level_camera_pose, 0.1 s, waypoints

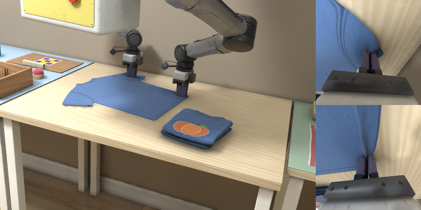R 141 531 1429, 0 100 0, 48 0 88, 6. L -81 530 1634, 0 100 0, 48 0 88, 4. Base. Camera 1325, 3 38 92, 100 -8 0
R535633607500600500548500588006 L480633658500600500548500588004 B500500500

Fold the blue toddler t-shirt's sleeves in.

R535634606500600500549500587007 L479633658500600500548500588001
